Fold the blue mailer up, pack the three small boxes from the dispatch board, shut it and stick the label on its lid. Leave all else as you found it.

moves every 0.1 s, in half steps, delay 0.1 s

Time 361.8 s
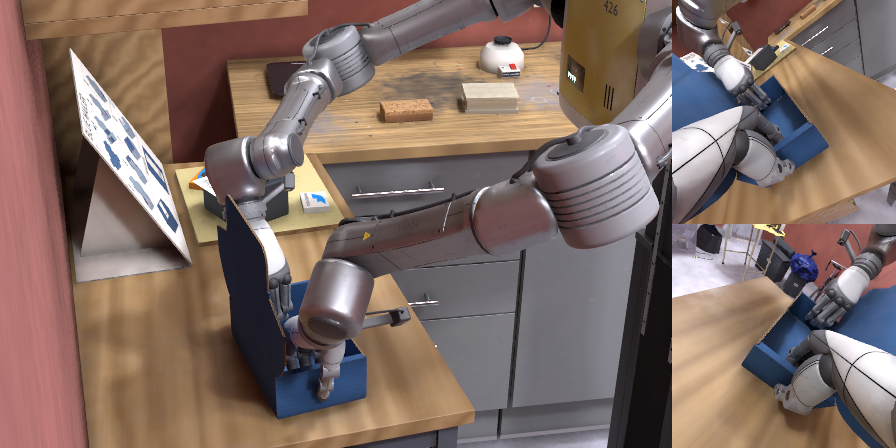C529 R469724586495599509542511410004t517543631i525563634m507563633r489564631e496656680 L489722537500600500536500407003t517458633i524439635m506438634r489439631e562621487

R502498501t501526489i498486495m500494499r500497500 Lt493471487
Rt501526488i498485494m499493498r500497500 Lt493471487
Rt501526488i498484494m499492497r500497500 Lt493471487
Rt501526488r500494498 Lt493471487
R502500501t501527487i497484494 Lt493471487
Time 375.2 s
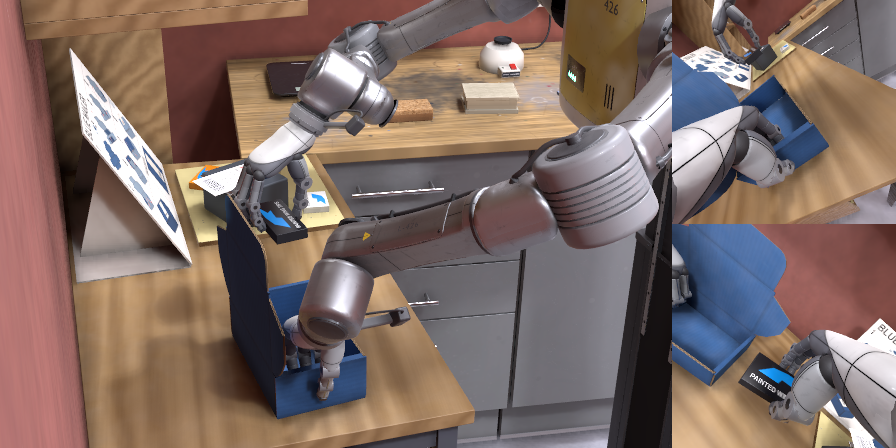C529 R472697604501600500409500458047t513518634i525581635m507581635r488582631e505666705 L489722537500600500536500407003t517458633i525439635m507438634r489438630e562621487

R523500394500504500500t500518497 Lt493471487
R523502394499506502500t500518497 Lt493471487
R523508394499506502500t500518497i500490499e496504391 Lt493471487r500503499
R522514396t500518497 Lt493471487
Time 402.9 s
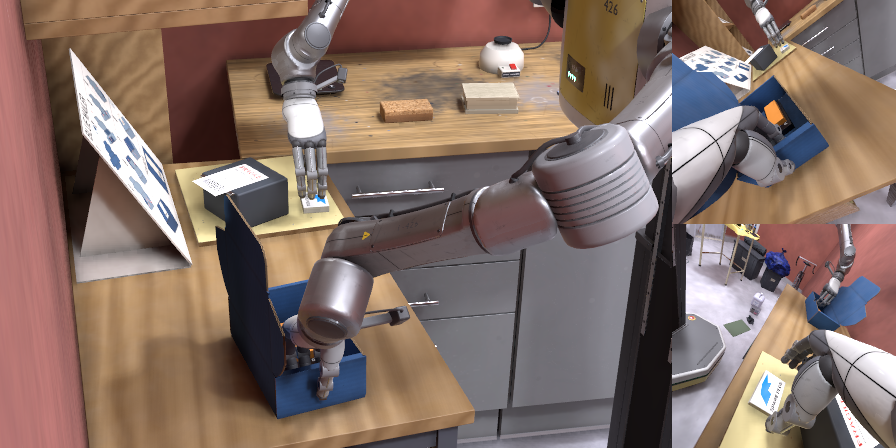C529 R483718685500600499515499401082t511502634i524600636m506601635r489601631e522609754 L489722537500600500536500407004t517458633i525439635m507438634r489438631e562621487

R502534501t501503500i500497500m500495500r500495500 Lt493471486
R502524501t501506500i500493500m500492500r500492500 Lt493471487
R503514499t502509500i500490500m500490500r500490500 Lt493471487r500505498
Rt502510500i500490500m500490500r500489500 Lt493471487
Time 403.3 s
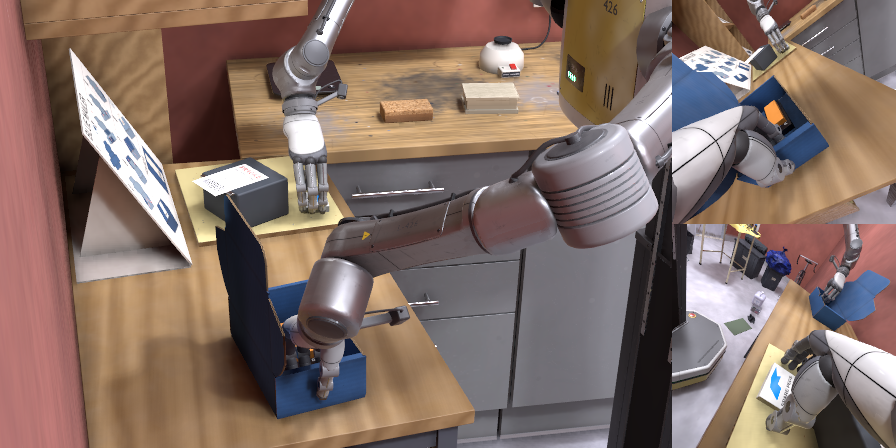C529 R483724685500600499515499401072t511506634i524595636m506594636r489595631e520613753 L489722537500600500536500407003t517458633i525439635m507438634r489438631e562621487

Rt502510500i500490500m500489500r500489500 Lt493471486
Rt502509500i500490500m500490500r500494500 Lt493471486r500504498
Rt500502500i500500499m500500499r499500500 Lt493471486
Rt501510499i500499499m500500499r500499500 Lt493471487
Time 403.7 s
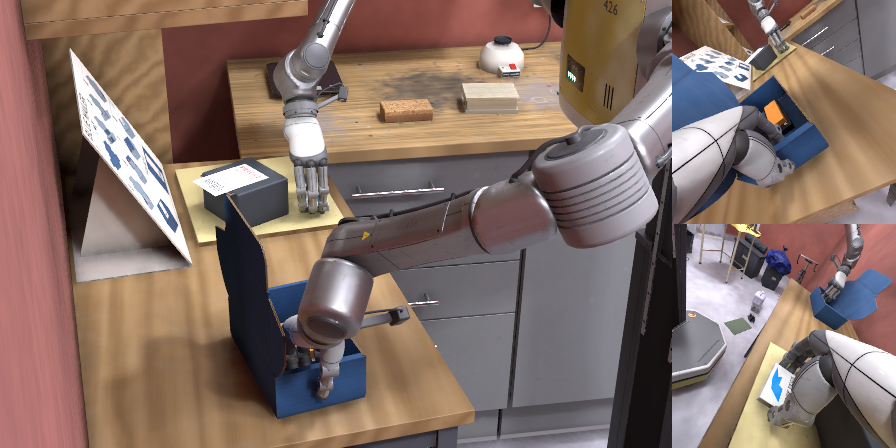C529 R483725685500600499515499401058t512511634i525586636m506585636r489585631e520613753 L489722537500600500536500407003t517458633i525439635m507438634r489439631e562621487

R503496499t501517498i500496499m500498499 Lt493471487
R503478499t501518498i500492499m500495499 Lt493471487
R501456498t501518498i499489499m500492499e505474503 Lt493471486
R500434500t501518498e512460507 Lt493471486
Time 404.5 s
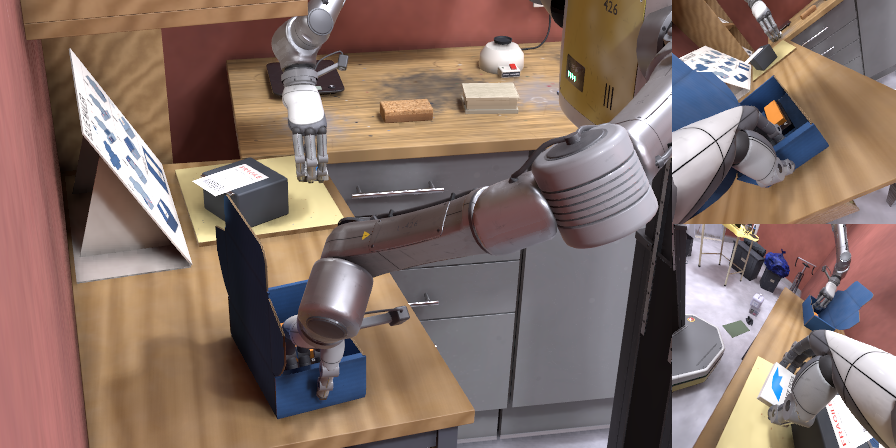C529 R482701683499600499515500401057t512513634i525586635m506587635r489586631e527599756 L489722537500600500536500407003t517458633i525439635m506438634r489439631e562621487

R488464416t501519498 Lt493471486
R485488398t501519498 Lt493471486
R485496394t501519498e432510440 Lt493471487i496517493
R485498394499498502500t501519498e432510433 Lt493471487
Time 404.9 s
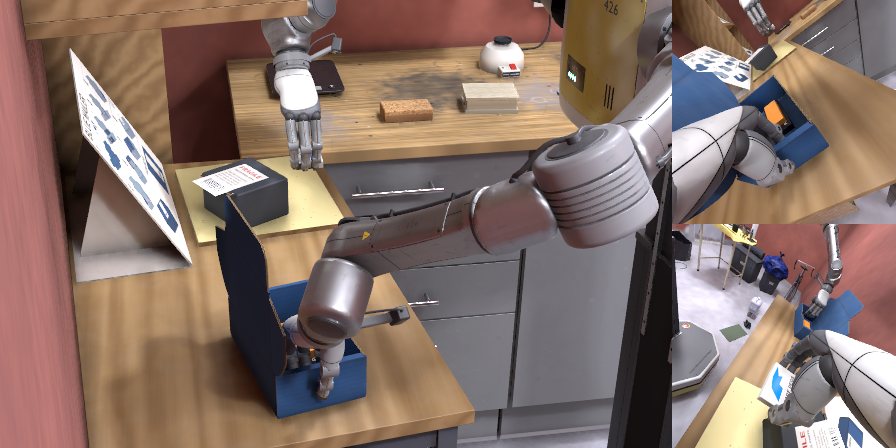C529 R479697664501600500516500401057t512513634i525586635m506587635r489586631e516600747 L489722537500600500536500407003t517458633i526439635m507438634r489439631e562621487

R485498394t501519497i500491499e435512431 Lt493471487
R486498395t501519497e439514428 Lt493471486i497518492
R485498397497498501500t501519498e442512423 Lt493471486
R484498396t501519498e445510418 Lt493471486
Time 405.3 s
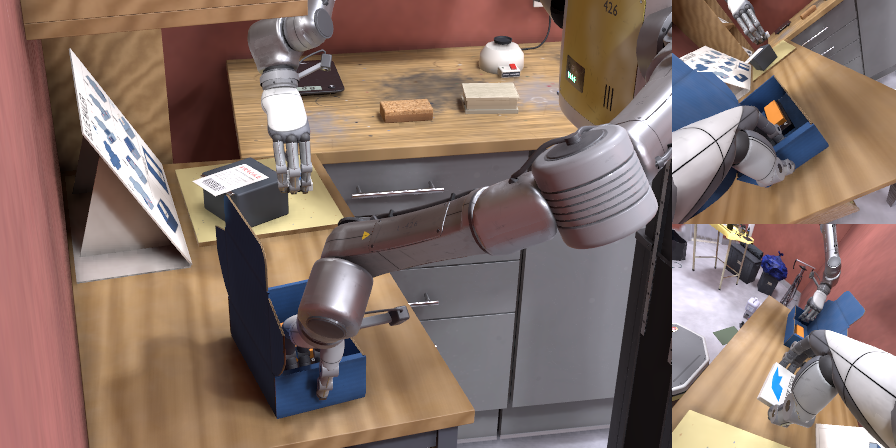C529 R476696644501600500517500401057t512513634i525586635m506587635r489586631e503602732 L489722537500600500536500407003t517458633i526439635m506438634r489438631e562621487

R484500396t501519498e450512416 Lt493471487i496517493
R486498395499498502500t501519498e452514408 Lt493471487
R491500395t501519498 Lt493471486i496517492
R498500394t501519498 Lt493471487i497518492r500504499
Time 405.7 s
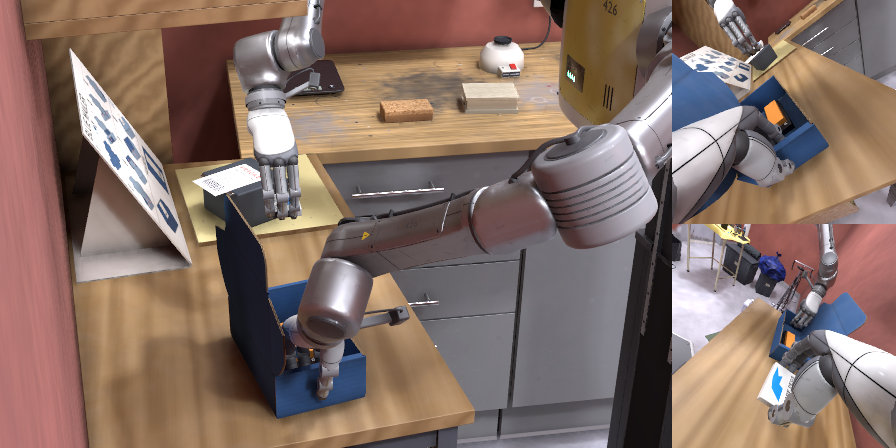C529 R472697618501600500519500402057t512513634i525586635m506587635r489586631e493604713 L489722537500600500536500407003t517458633i525438635m506438634r489438631e562621487

R506500396t501519498e469512406 Lt493471487
R515500397499498502500t501519498e476502405 Lt493471487
R522502396t501519498 Lt493471486i496517492
R524502397t501519498 Lt493471487
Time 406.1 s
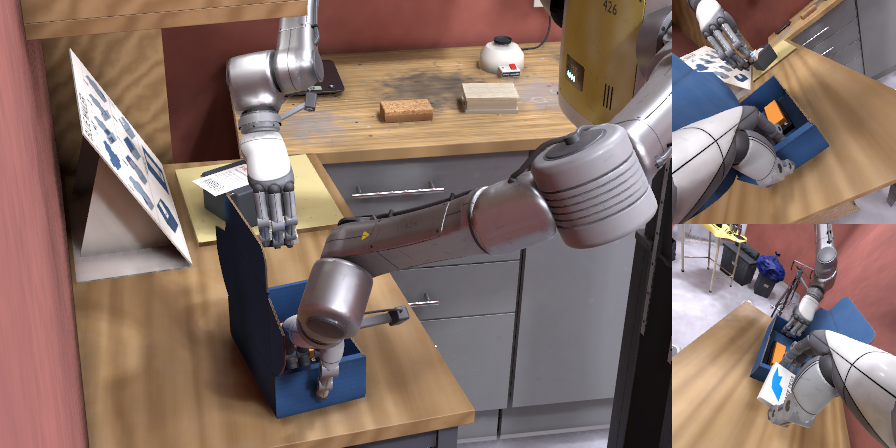C529 R473697598501600501520500402057t512513634i525586635m506587635r489586631e488604693 L489722537500600500536500407003t517458633i527439635m506438634r489439631e562621487

R523504399t501519498e490516406 Lt493471487
R518522408499498502500t501519498e495526409 Lt493471487r500505498
R513544418t501519497i499491499e498548415 Lt493471487
R506560439t501519497r501498500e499558434 Lt493471487
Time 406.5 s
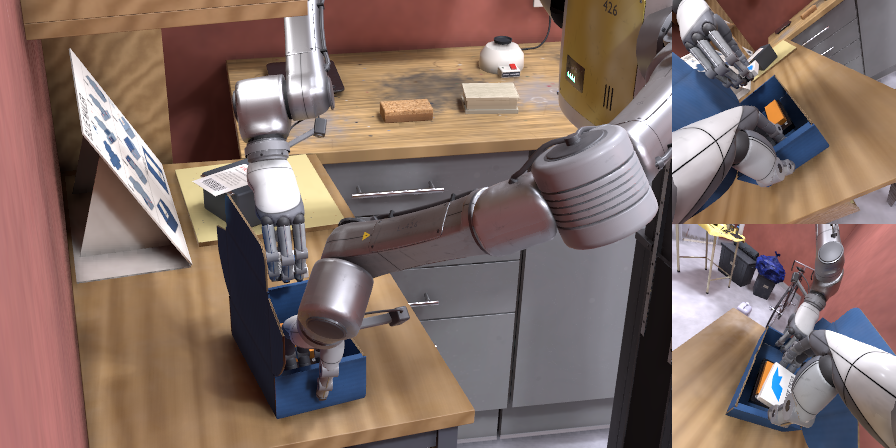C529 R477701577501600501521501402057t512513634i525586635m506587635r489586631e487609674 L489722537500600500536500407003t517458633i527439635m507438634r489439631e562621487

R500566462t501519498e504558450 Lt493471487
R500560484496500503500t501519498e504554475 Lt493471487m500507497
R496548498t501519498e503546486 Lt493471487
R498532504t501519498 Lt493471486
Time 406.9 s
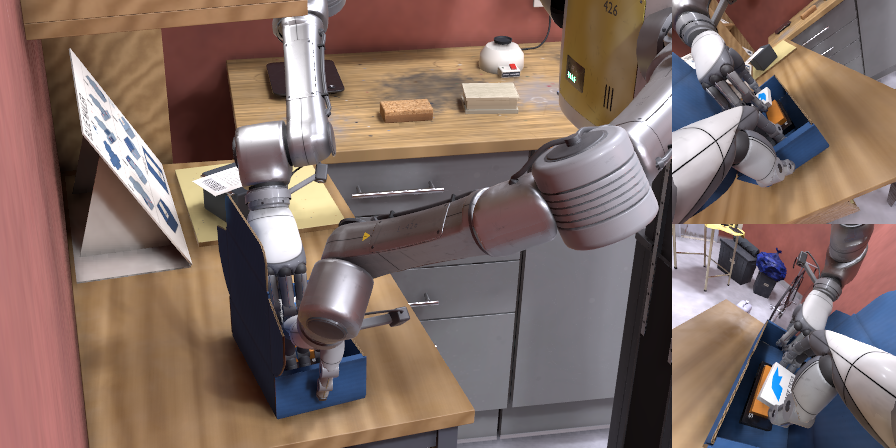C529 R477715569500600500521500402057t512513634i525586635m506587636r489586631e487619667 L489722537500600500536500407003t517458633i527439635m507438634r489439631e562621487

R503518504t501519498 Lt493471486
R503512504t501519498 Lt493471486
R503510504t501515499i499493500m500494499r500498500 Lt493471486
Rt500506500i500497500m500498500r500499500 Lt493471486
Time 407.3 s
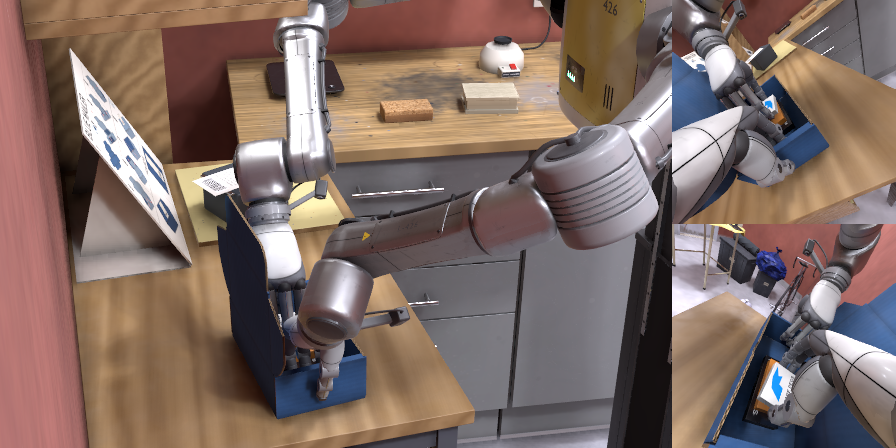C529 R477718569500600500521500402057t512513634i525586635m506587636r489586631e488622666 L489722537500600500536500407003t517458633i527439635m507438634r489439631e562621487

R502500501500500500500t500499500i500501500m500501500r500501500 Lt493471486
Lt493471486
Ri500501500m500501500r500501500 Lt493471487
Rt500499500i500501500m500501500r500502500 Lt493471487
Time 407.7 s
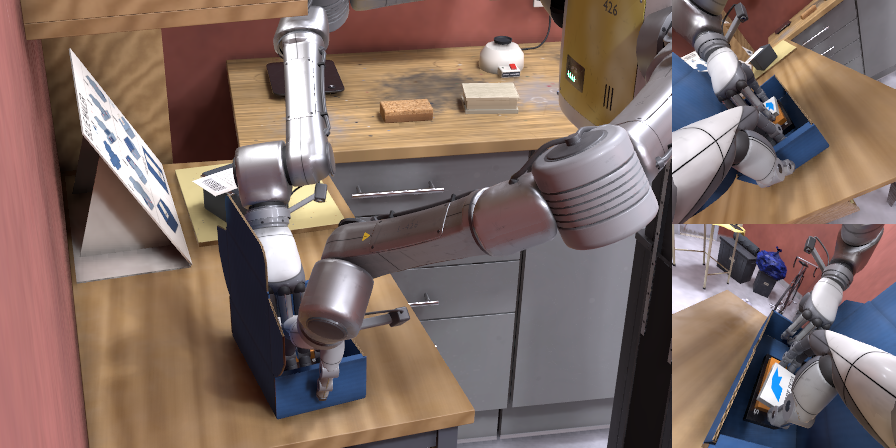C529 R477719569500600500521500402062t512511634i525588635m507589636r489588631e488622666 L489722537500600500536500407003t517458633i527439635m507438634r489439631e562621487

R503498504t500498500i500503500m500503500r500503500 Lt493471487
Rt499495500i500506500m500507500r500507500 Lt493471486
Rt499497500i500505500m500505500 Lt493471486
Lt493471486
Lt493471487i495517492
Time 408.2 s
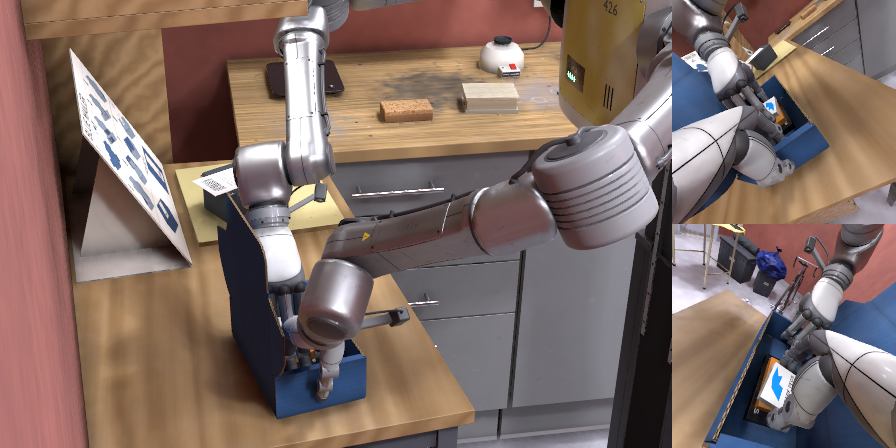C529 R477719569500600500521500402070t511507634i525594635m507594636r489595631e488622666 L489722537500600500536500407003t517458633i526439635m507438634r489439631e562621487

Lt493471487
Lt493471487i496518492
Lt493471487
Lt493471487
Lt493471487
Lt493471487
R503498504 Lt493471487
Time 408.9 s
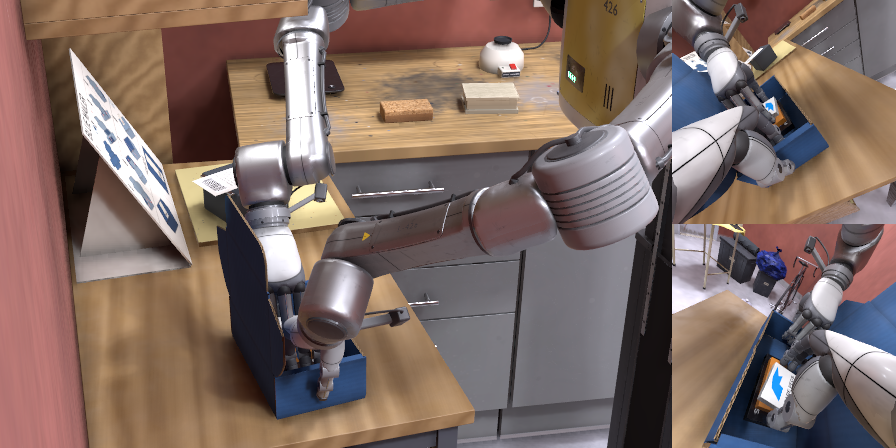C529 R477719569500600500521500402070t511507634i525594635m507594636r489595631e488622666 L489722537500600500536500407004t517458633i523439635m507438634r488439631e562621487

R503498506 Lt493471487
Lt493471487
Lt493471487
Lt493471487
Lt493471487
R504490502 Lt493471487
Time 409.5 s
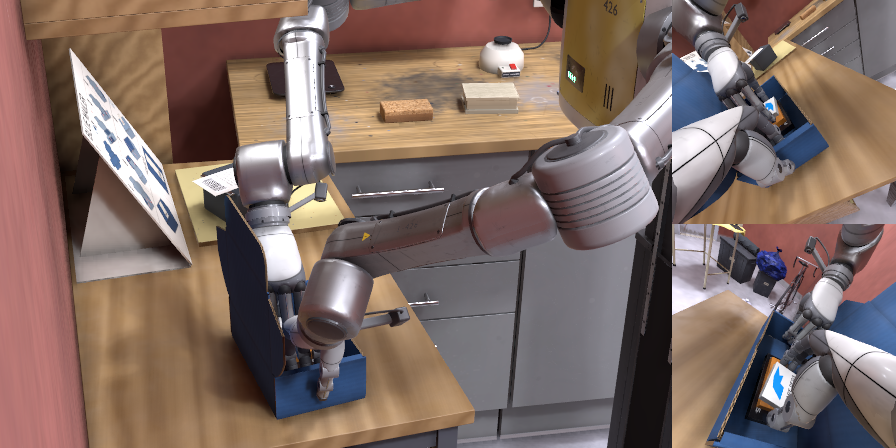C529 R477719569500600500521500402070t511507634i525594635m507594636r489595631e488622666 L489722537500600500536500407004t517458633i523439635m507438634r488439631e562621487

R504476502 Lt493471487
R505462503 Lt493471487
R507450504 Lt493471486
R507446504499506502500t500502500i500499500m500499500r500498500e497454505 Lt493471486
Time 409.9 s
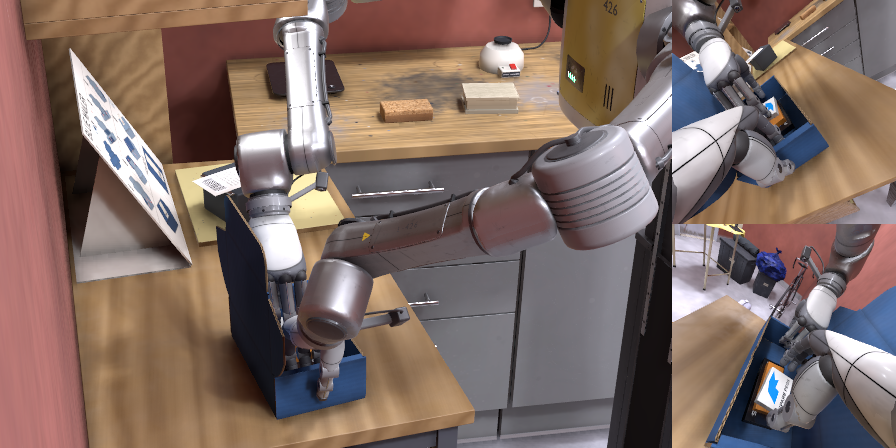C529 R478710569500600500520500402070t511507634i525594635m507594636r489595631e487617668 L489722537500600500536500407004t517458633i523439635m507438634r488439631e562621487

R510452503495518504500t500507500i500496500m500498500e500444509 Lt493471487
R519460503491526504500t500503500i500497500m500497500r500497500e497488535 Lt493471487
R526462503489530503500t500503500m500498500e495554568 Lt493471487e496512503
R525460504486534504500t500507500i500496500m500497500r500498500e499584572 Lt493471487
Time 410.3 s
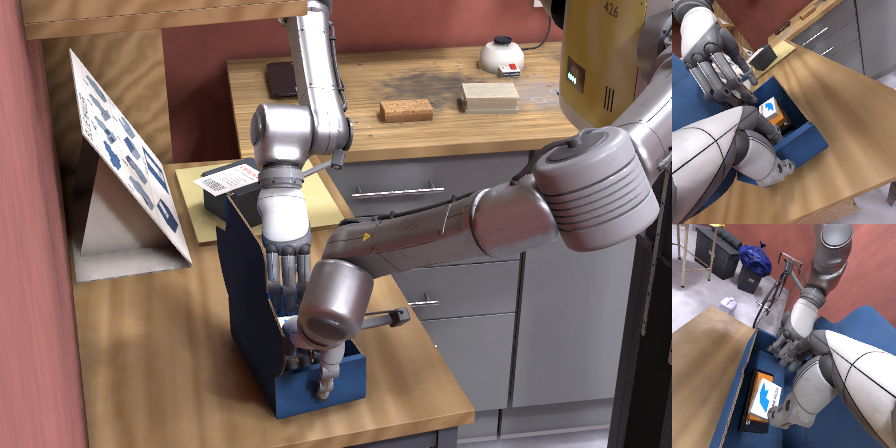C529 R481702569496600495504495400063t512512634i525591635m507591636r489592631e486615676 L489722537500600500536500407004t517458633i523439635m507438634r488439631e562622487

R519456503485536506500t500500499i500499500m500499500 Lt493471487
R517456502485536508500t500505500i500496500m500497500r500497500 Lt493471486
R516458500486536508500t500498500i500499500 Lt493471486
R512456499487538507500t500501500i500499500 Lt493471486
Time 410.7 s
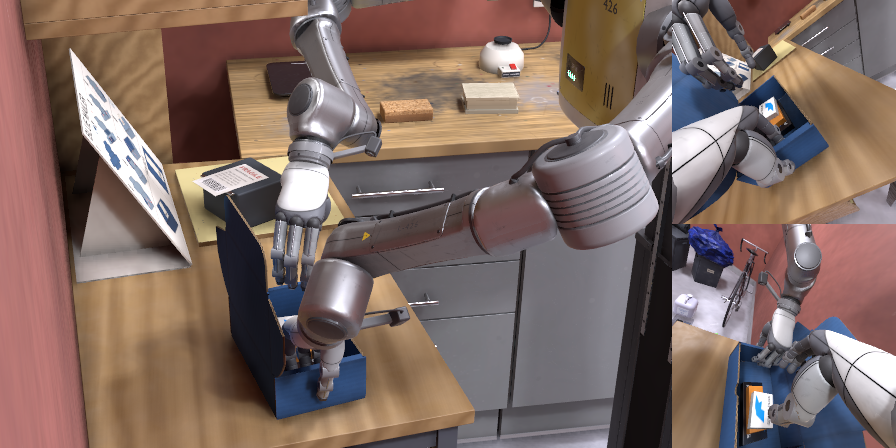C529 R484691569488598486474483405056t513515634i525587635m507588636r489589631e488630687 L489722537500600500536500407003t517458633i523439635m507438634r488439631e562621487

R509456500487538507500i500499500m500498500r499498500 Lt493471486
R507456499487536507500t500501500i500498500m500498500 Lt493471487
R503456499487536507500t500502500r500497500e504524484 Lt493471487
R498456499489536508500t500508499i500496499m500498499r500497500 Lt493471487
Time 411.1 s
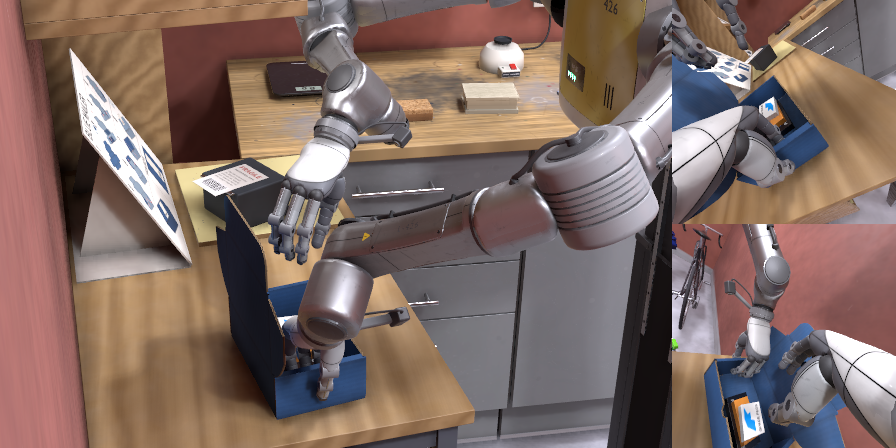C529 R485682568480596481453474416054t513516634i525586635m507586636r488587631e490638686 L489722537500600500536500407004t517459633i523439635m507438634r488439631e562621487

R496454498489536508500t500502500i500498500m500497500 Lt493471486
R495454497489536508500t500503500i500497500r500497500 Lt493471486
R494456499489536508500t500499500i500500501m500499500r500499500 Lt493471487
R494456499489536508500t500502500i500497500m500497500r500497500 Lt493471487
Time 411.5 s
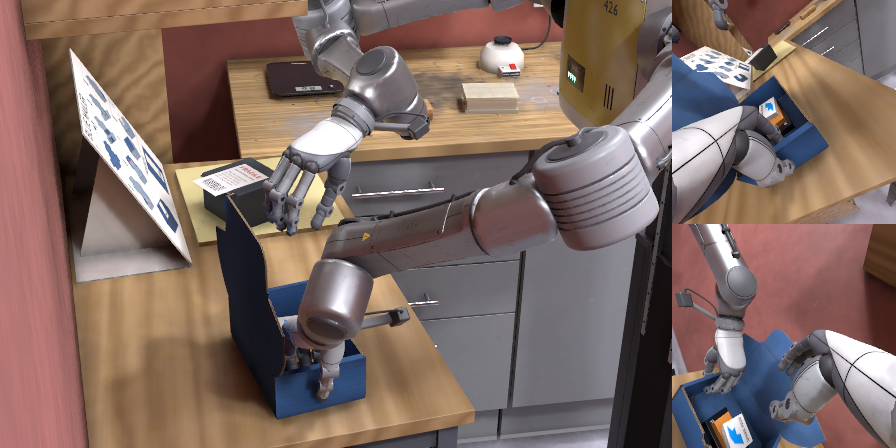C529 R483671567469593479432463436047t514520634i525583636m507583635r488584631e490641680 L489722537500600500536500407003t517458633i523439635m507438634r488439631e562621487

R492456498489536508500t500503500m500498500e502504454 Lt493471487
R490456497489538508500t500500501i500498500r500499500e501494448 Lt493471487
R488460496490538506500t500499500r500498500e504500446 Lt493471487
R483466493492534507500t500505499i500497499m500497499r500498500e506502447 Lt493471487i499517493
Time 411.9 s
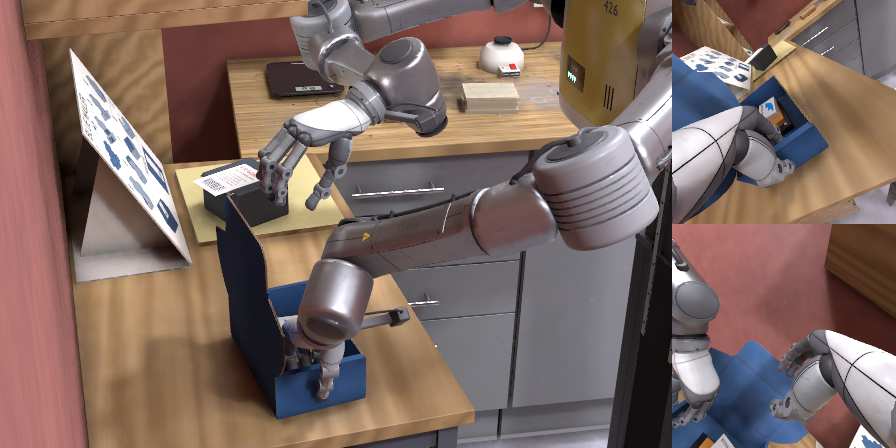C529 R480662566460590480421456457044t514521634i525581636m507582635r488582631e491641670 L489722537500600500536500407004t517459633i523439635m507438634r488439631e562621487

R464474487495522504500t500501500i500498500m500498500r500499500e504496463 Lt493471487
R445482479498510504500t500504500i500498500m500499500r500499500e500486479 Lt493471487
R444490481t500509499i499495500m500498500e498482487 Lt493471486i497516493
R457498488t500499500i500501500m500499500 Lt493471486
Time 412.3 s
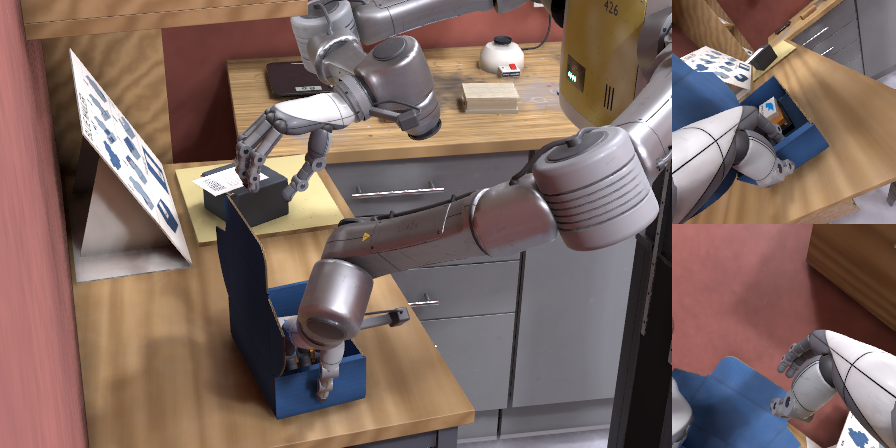C529 R469658561456588482418453467033t515528633i525576635m506579635r489580631e491638664 L489722537500600500536500407004t517458633i525439635m507438634r488439631e562621487

R476498494500500500500i500502500 Lt493471486
R493498501 Lt493471486
Lt493471487
Lt493471487
Lt493471487
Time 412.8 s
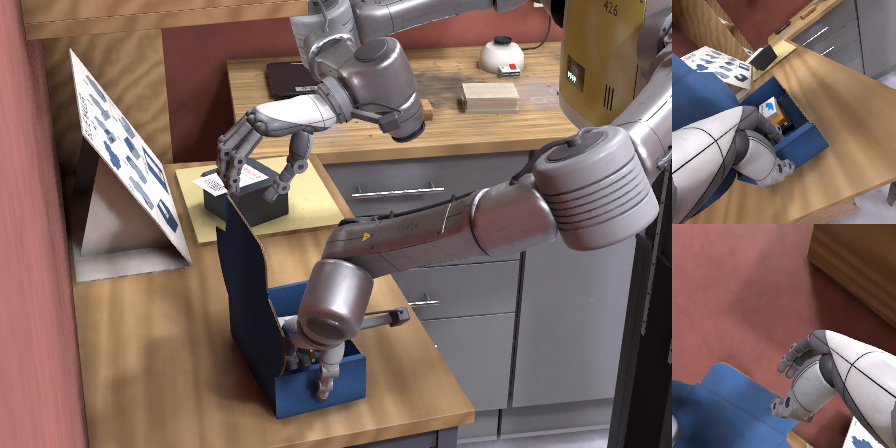C529 R467658561456588482418453467040t514523634i525579635m506579635r489580631e491638664 L489722537500600500536500407004t517458633i525439635m507438634r488439631e562621487

Lt493471486
R501500503 Lt493471486
Lt493471486
Lt493471487
Lt493471487
Lt493471487
Lt493471486
R496508503t500501500r500498500 L503504504t493471486
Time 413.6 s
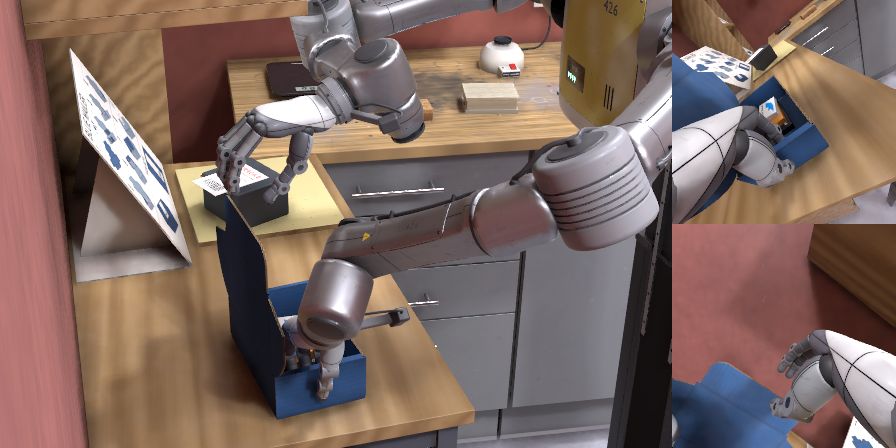C529 R467659560456588482418453467040t514523634i525579635m506579635r489580631e491638664 L489722537500600500536500407003t517458633i525439635m507438634r488439631e562621487

R489526499t500507499i500497499m500498499 L503508504t493471486
R488538498t500501500i500499500m500499500r500499500 L504514502t493471487
R488540498t500503500i500496500m500496500r500497500 L504518502t493471487
R490536497t500502501m500496501r500495500e504514500 L504520502t504468485i497517493m499507497r500503499
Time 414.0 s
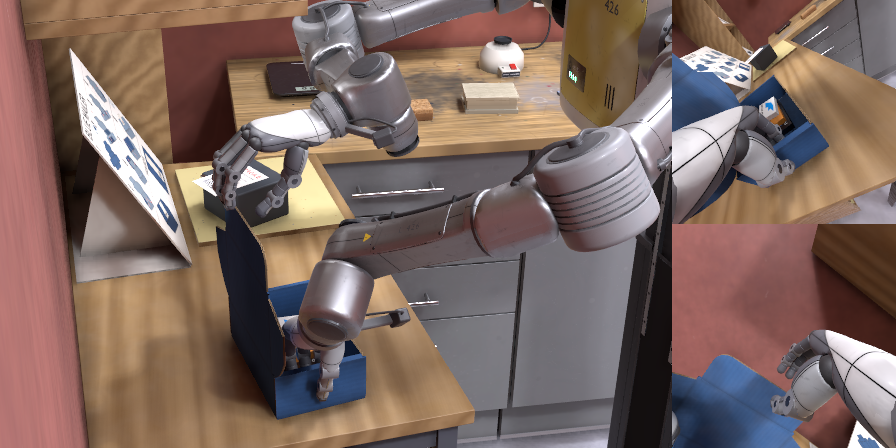C529 R464666560456588482418453467033t515526634i525576635m506576635r489576631e492642665 L489722537499600500536500407003t517458633i525439635m507439634r488439631e562622487

R490532497i500496500m500496500 Lt504468485
R492524498t500505499m500499500 Lt504468485
Rt501515496i499492498m500495498 Lt504468485
R499502502t500501500i500499500m500499500 Lt504468485
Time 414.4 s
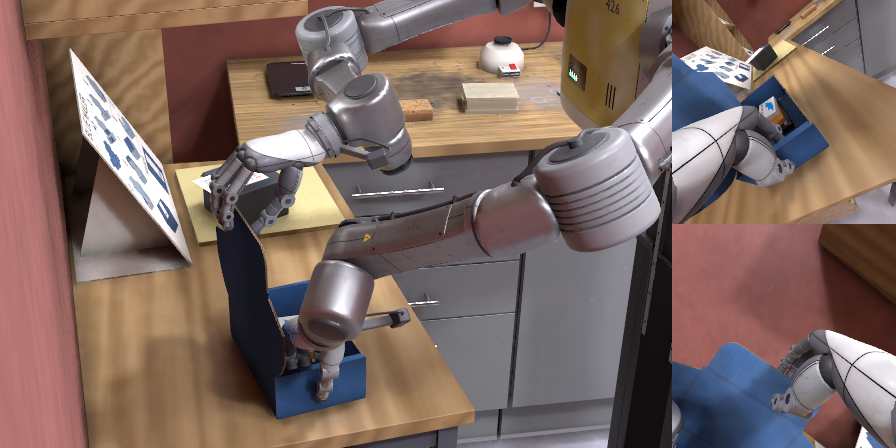C529 R463671559456588482418453467018t516536632i524569634m506571634r489573631e492644664 L489722537499600500536500407003t517458633i526439635m507439634r488439631e562622487

Rt500503500i500499500m500499500r500497500 Lt504468485
Rt499494502i501503501m500501501r500499500 Lt504468485
Rt500500501i500498501m500497501r500496500 Lt504468485
Rt500502501i500497501m500496501r500495500 Lt504468485
Rt501504500i500496500m500495500 Lt504468485
